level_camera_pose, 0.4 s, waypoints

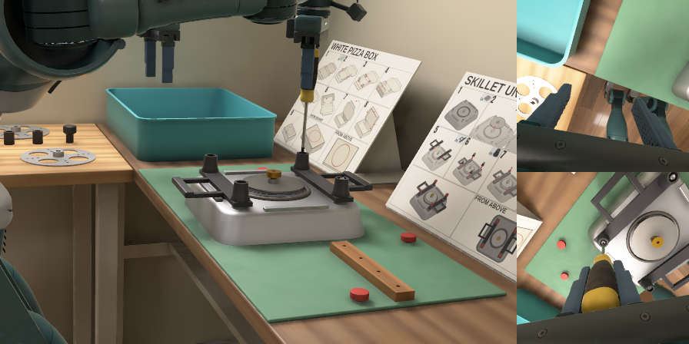R 104 203 1463, 0 100 0, -22 0 -98, 29. L -194 230 1637, 2 100 0, 49 -1 -87, 80. Base. Camera 1241, 1 25 97, 100 -6 0
R526551616500600500478500402029 L452558659502600500549499413080 B500500500

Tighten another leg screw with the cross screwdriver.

R526552616500600500411500454000
